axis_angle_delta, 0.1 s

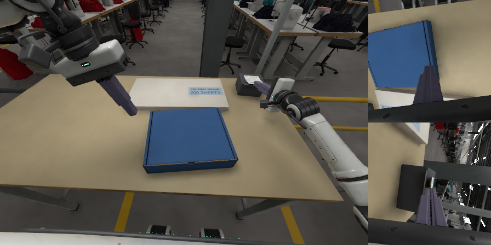R 714 -318 913, 96 13 -26, 26 -2 96, 0. L 417 170 997, 3 -26 -96, -10 96 -26, 0. Base. Head 3 49. Camera 148 4 1258, 66 3 -75, 5 -100 0

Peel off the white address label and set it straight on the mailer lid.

right position: 0.1 0.1 0.2; rotation: 0.60 0.34 -0.73 0.1; gripper: 0.0
left position: 0.0 0.0 0.0; rotation: 0.75 -0.31 -0.58 0.2; gripper: 0.0
base: 0.0 0.0 0.0
head: 0.1 0.0
